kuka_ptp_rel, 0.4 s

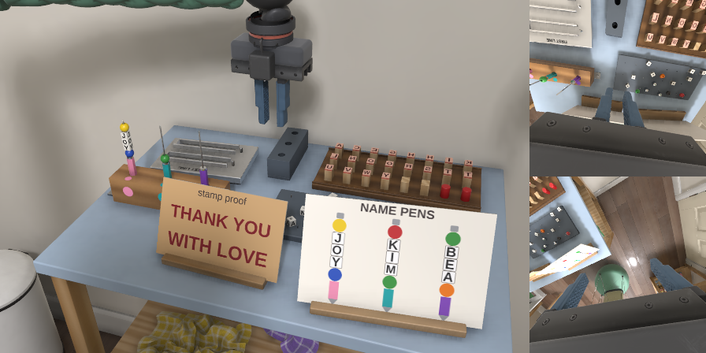R joints 121 50 -96 103 -67 102 -125, 717 -256 328, 0 0 -100, 0 -100 0, 110. L joints 118 42 -111 99 -70 85 -120, 795 210 183, 0 0 -100, 14 -99 0, 19. Torso joints 486. Camera 154 -184 553, 71 46 -54, 52 -85 -3

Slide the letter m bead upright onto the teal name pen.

R: PTP_REL {A1 0.06, A2 0.02, A3 0.03, A4 0.06, A5 0.03, A6 0.03, A7 0.05}
L: PTP_REL {A1 -4.34, A2 -8.69, A3 0.80, A4 -5.43, A5 -0.71, A6 -3.05, A7 0.96}
